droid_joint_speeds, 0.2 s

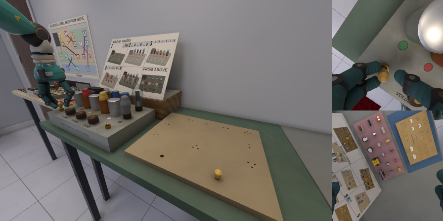R joints -26 111 70 116 -58 106 132, 297 -365 334, 0 1 -100, 0 100 1, 126, tips 0 -75 146, 12 74 147, -12 74 147. L joints 91 132 -120 93 -68 57 -65, 158 689 72, 1 0 -100, 84 -54 1, 17, tips 0 18 146, 12 -17 147, -12 -17 147. Torso joints 466. Base. Head 49 23. Camera 169 69 235, 61 69 -39, 75 -66 0

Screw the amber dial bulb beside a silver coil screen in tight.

[0.00, 0.00, 0.00, -0.01, 0.00, 0.00, -0.01, 0.00, 0.000, 0.000, 0.000, 0.000, 0.000, 0.000, 0.000, 0.000, 0.000, -0.38, -0.07, 0.21, 0.01, 0.18, -0.16, 2.07, 0.86, 0.000, 0.000, 0.000, 0.000, 0.000, 0.000, 0.000, 0.000, 0.000, -0.001, 0.000, 0.000, 0.00, 0.00, 0.00]
